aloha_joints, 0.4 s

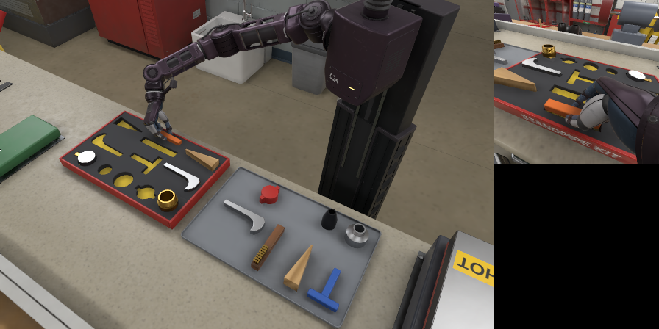R joints 51 57 -59 48 128 -63 -41, 520 -360 44, -18 53 -83, 94 33 1, 7, tips 13 24 105, 13 51 105, 6 37 57, -8 34 50, -18 34 46. Torso joints 742. Base. Camera 861 504 849, -42 -54 -73, -78 62 0
[0.886, 0.993, -1.030, 0.832, 2.235, -1.107, -0.710, 0.09, 0.013, 0.024, 0.105, 0.013, 0.051, 0.105, 0.006, 0.037, 0.057, -0.008, 0.034, 0.050, -0.018, 0.034, 0.046, 0.742, 0.000, 0.000, 0.000]

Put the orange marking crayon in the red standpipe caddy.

[0.892, 1.027, -1.029, 0.900, 2.225, -1.095, -0.661, 0.14, 0.013, 0.020, 0.105, 0.012, 0.054, 0.106, 0.006, 0.037, 0.057, -0.008, 0.034, 0.050, -0.018, 0.034, 0.046, 0.742, 0.000, 0.000, 0.000]
